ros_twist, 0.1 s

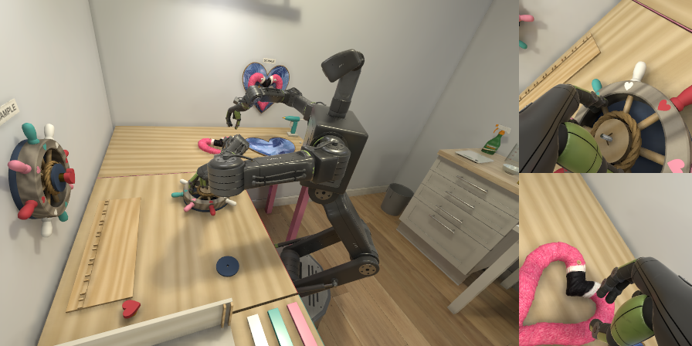R 472 -321 148, 0 0 -100, 87 -50 0, 28, tips 15 26 124, 23 69 125, 7 69 125, -10 41 66, -21 39 60. L 450 138 47, 2 2 -100, -86 -50 -2, 96, tips 15 10 124, 24 -102 126, 6 -102 126, -10 -41 61, -22 -40 55. Base. Camera 198 861 609, 6 -85 -52, -98 -16 15

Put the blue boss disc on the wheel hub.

right_twist: {linear: {x: 0.000, y: 0.000, z: 0.000}, angular: {x: 0.00, y: 0.00, z: 0.00}}
right_gripper: {position: 0.028}
right_thumb: {thumb_x: 0.000, thumb_y: 0.000, thumb_z: 0.000}
right_index: {index_x: 0.000, index_y: 0.000, index_z: 0.000}
right_middle: {middle_x: 0.000, middle_y: 0.000, middle_z: 0.000}
right_ring: {ring_x: 0.000, ring_y: 0.000, ring_z: 0.000}
right_little: {little_x: 0.000, little_y: 0.000, little_z: 0.000}
left_twist: {linear: {x: 0.000, y: 0.000, z: 0.070}, angular: {x: 0.00, y: 0.00, z: 0.00}}
left_gripper: {position: 0.096}
left_thumb: {thumb_x: 0.000, thumb_y: 0.000, thumb_z: 0.000}
left_index: {index_x: 0.000, index_y: 0.000, index_z: 0.000}
left_middle: {middle_x: 0.000, middle_y: 0.000, middle_z: 0.000}
left_ring: {ring_x: 0.000, ring_y: 0.000, ring_z: 0.000}
left_little: {little_x: 0.003, little_y: -0.005, little_z: 0.010}
cmd_vel: {linear: {x: 0.000, y: 0.000}, angular: {z: 0.00}}
